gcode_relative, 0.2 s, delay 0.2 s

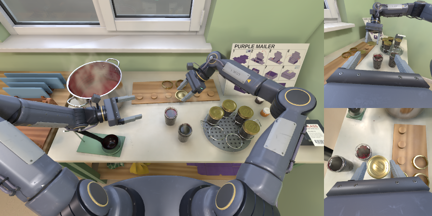R 562 -101 153, -14 59 -80, 97 23 0, 66. L 437 113 214, 36 -92 -15, -93 -36 0, 96. Base. Head 0 54. Camera 46 0 755, 58 0 -82, 0 -100 0

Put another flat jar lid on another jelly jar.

T1 G91 G1 X-22.8 Y16.9 Z-2.9 A0.0 B0.0 C0.0 S62.6
